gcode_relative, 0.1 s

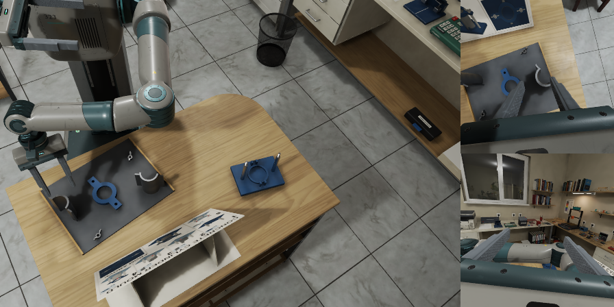R 367 69 1361, 6 100 -7, 100 -6 -6, 128. L 606 -61 960, 32 12 -94, 35 -94 0, 61. Base. Camera 1174 267 2052, -50 16 -85, 15 98 10

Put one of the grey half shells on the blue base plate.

T2 G91 G1 X2.5 Y1.4 Z-7.2 A-0.2 B-0.1 C0.1 S47.7
